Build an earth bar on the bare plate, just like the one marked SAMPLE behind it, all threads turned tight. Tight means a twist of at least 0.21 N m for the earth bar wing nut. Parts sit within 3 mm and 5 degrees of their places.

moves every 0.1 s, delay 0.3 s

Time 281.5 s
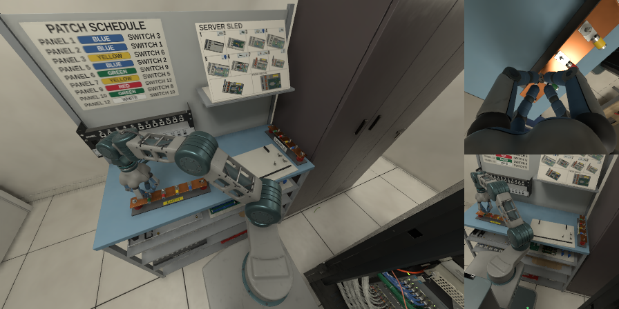C545 R409648342500600500526500403020t500480657i519500657m500519657r480500658e479575325

R500500500500550500500
R501500501500561500500
R500500501500561500500
R500500500500561500500e500500500
R500500500500561500500
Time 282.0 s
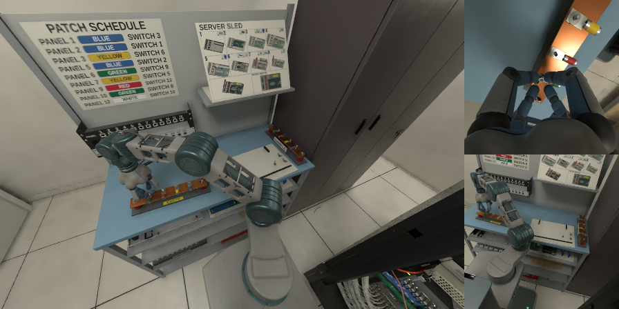C545 R409648341500600500480500402020t500480657i519500657m500519657r480500658e479575325

R501500500500561500500r501500499
R500500500500561500500i500500501
R500500500500561500500
R500500500499561500500e499501502
R500500500499561500500i499500500
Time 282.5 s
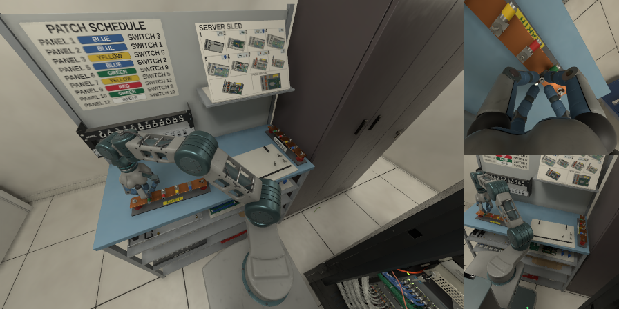C545 R410648342500600500403500475020t500480657i520500657m500519657r480500658e479574325

R500500500500561500500
R500500500500561500500r502500499
R500501501500561500500i498500499r501500500e501500500
R500501501500561500500r502500500
R500500501500561500500
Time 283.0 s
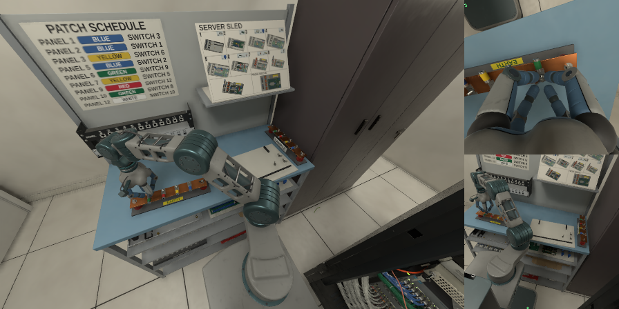C545 R410648341500600500428500569020t500480657i520500658m500519657r480500657e479573325

R500500501500561500500
R500500501500561500500e501499500
R501500501500561500500
R501500500500561500500
R501500500500561500500
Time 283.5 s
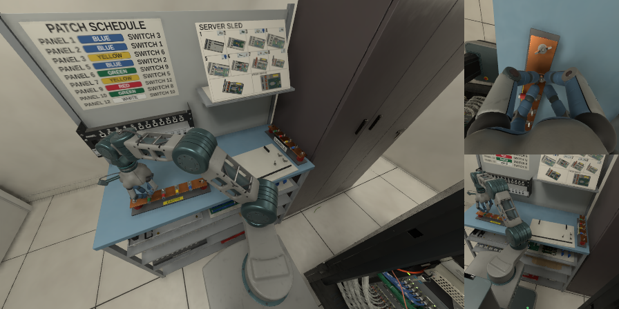C545 R409648341500600500531500595020t500480657i520500658m500519657r481500658e479572324

R500499500500554500500e500500500
R500494500500519500500
R500489500500479500500
R499491499500453500500r500500499
R500497499500443500500i501500500r499500500
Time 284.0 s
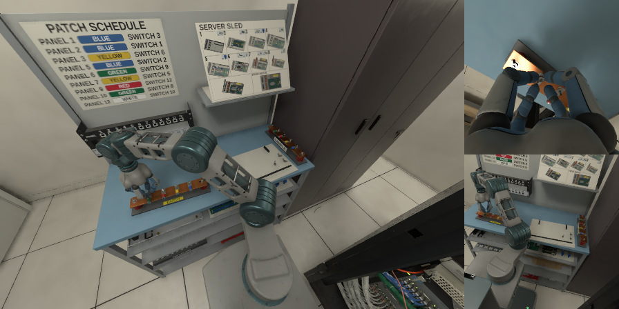C545 R410647342500600500599500514020t500480657i519500658m500519657r481500658e479571324

R500500500500440500500
R500500500500439500500e501506501
R500500500500439500500
R501500500500439500500
R500500500500439500500
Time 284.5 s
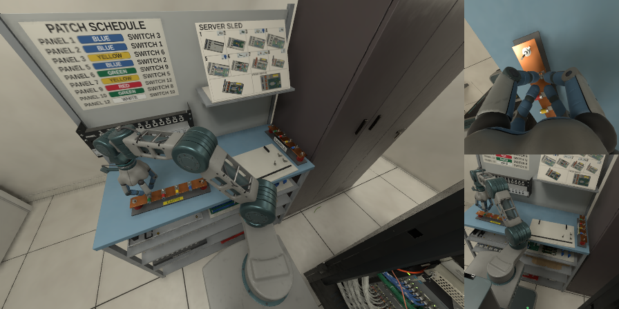C545 R410645342500600500560500580020t500480657i519500657m500519657r481500657e479571324

R500500500500439500500
R500500501500439500500
R500500500500439500500e499504501
R500500500500439500500
R501500500500439500500
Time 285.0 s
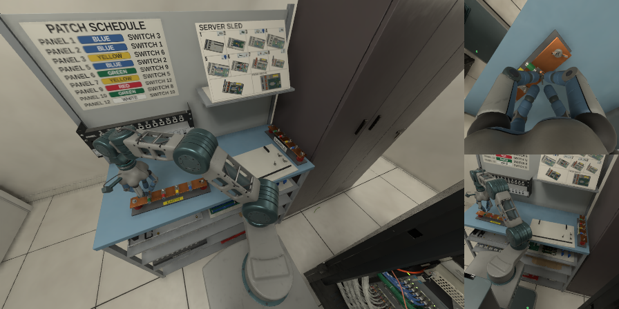C545 R410645341500600500444500583020t500480657i520500657m500519657r481500657e479572324

R500500500500439500500
R500500500500439500500
R500500500500439500500e500505501
R500500500500439500500
R500500500500439500500
